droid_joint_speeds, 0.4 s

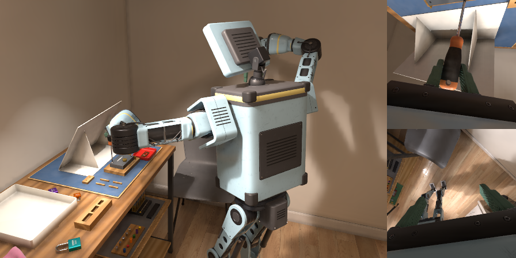R joints -15 137 32 92 131 -87 24, 436 -362 1260, 0 0 -100, 0 -100 0, 110. L joints 63 92 -63 120 -143 46 67, 481 506 1072, 79 18 -59, -24 97 -2, 33. Torso joints 506. Base. Camera -920 921 1728, 77 -50 -40, -53 -85 3

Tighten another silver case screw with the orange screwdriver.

[-0.01, 0.01, 0.00, -0.01, 0.00, 0.00, 0.00, 0.00, -0.05, 0.08, -0.02, -0.10, 0.20, -0.37, -0.33, 0.99, 0.000, 0.000, 0.000, 0.000]
